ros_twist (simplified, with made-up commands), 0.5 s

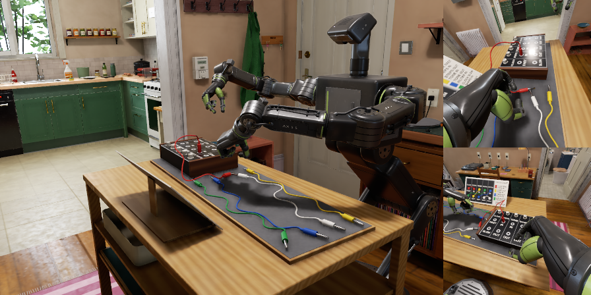R 409 -376 198, -1 58 -81, 100 1 -1, 13, tips 15 27 125, 15 66 125, 6 44 74, -10 40 66, -22 39 59. L 528 -46 99, -35 -24 -90, -49 87 -4, 12, tips 17 -28 106, 17 -67 108, 7 -44 74, -10 -40 66, -22 -39 59. Base. Camera 1120 924 450, -47 -84 -27, -87 49 -3

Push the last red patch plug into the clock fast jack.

right_twist: {linear: {x: -0.001, y: -0.001, z: 0.001}, angular: {x: 0.01, y: 0.00, z: -0.01}}
right_gripper: {position: 0.013}
right_thumb: {thumb_x: 0.000, thumb_y: 0.000, thumb_z: 0.000}
right_index: {index_x: 0.000, index_y: 0.000, index_z: 0.000}
right_middle: {middle_x: 0.000, middle_y: 0.000, middle_z: 0.000}
right_ring: {ring_x: 0.000, ring_y: 0.000, ring_z: 0.000}
right_little: {little_x: 0.000, little_y: 0.000, little_z: 0.000}
left_twist: {linear: {x: 0.023, y: -0.097, z: -0.098}, angular: {x: 0.04, y: -0.03, z: -0.35}}
left_gripper: {position: 0.012}
left_thumb: {thumb_x: 0.000, thumb_y: 0.000, thumb_z: 0.000}
left_index: {index_x: 0.000, index_y: 0.000, index_z: 0.000}
left_middle: {middle_x: 0.000, middle_y: 0.000, middle_z: 0.000}
left_ring: {ring_x: 0.000, ring_y: 0.000, ring_z: 0.000}
left_little: {little_x: 0.000, little_y: 0.000, little_z: 0.000}
cmd_vel: {linear: {x: 0.000, y: 0.000}, angular: {z: 0.000}}
